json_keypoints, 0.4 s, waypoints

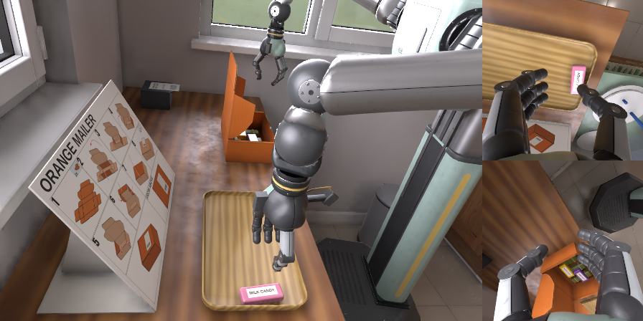R 502 -241 977, 1 -1 -100, -94 34 -1, 47, tips 0 -33 145, 23 32 147, 0 32 147, -23 32 146. L 469 533 891, 0 -2 -100, -26 96 -2, 47, tips 0 33 145, 23 -32 147, 0 -32 147, -23 -32 147. Base. Camera 549 971 1336, 1 -85 -52, -99 -8 12
{"right": {"points": [500.9, -239.9, 1096.7, 533.6, -252.4, 977.1, 470.4, -229.4, 976.4], "thumb": [0.0, -33.1, 144.6], "index": [23.0, 31.8, 146.6], "middle": [0.0, 31.9, 146.7], "ring": [-23.0, 32.5, 146.4]}, "left": {"points": [469.2, 535.1, 1010.6, 460.7, 565.6, 890.1, 478.3, 500.9, 891.1], "thumb": [0.0, 33.2, 144.8], "index": [23.0, -32.2, 146.7], "middle": [0.0, -31.6, 146.9], "ring": [-23.0, -31.9, 147.2]}, "base": [0.0, 0.0, 0.000]}

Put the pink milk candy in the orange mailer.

{"right": {"points": [501.2, -239.9, 1096.6, 533.9, -252.4, 976.9, 470.3, -229.3, 976.3], "thumb": [0.0, -33.5, 144.7], "index": [23.0, 31.9, 146.5], "middle": [0.0, 32.0, 147.1], "ring": [-23.0, 33.0, 146.3]}, "left": {"points": [476.5, 569.6, 980.3, 466.2, 601.2, 860.2, 488.1, 537.3, 860.5], "thumb": [0.0, 34.4, 144.7], "index": [23.0, -32.3, 146.7], "middle": [0.0, -31.7, 146.9], "ring": [-23.0, -32.0, 147.1]}}
